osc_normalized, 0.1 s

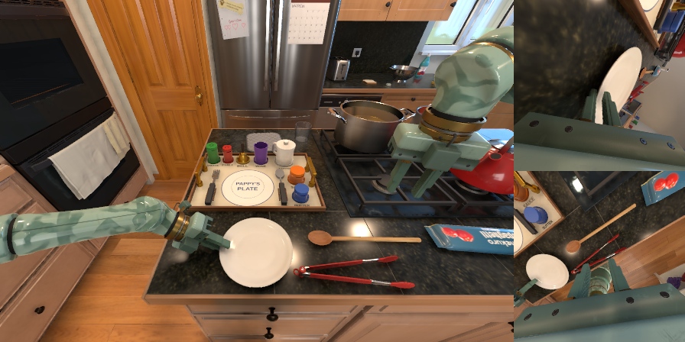R 409 -291 249, 0 0 -100, -35 -94 1, 33. L 416 93 20, 0 -76 -65, 1 -65 76, 12. Base. Head 0 39. Camera 137 1 510, 78 0 -63, 0 -100 0

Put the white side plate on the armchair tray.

[0.000, 0.000, 0.000, 0.000, 0.000, 0.000, 0.40, 0.000, 0.000, 0.000, 0.000, 0.000, 0.000, 0.80, 0.000, 0.000, 0.000, 0.000, 0.000]
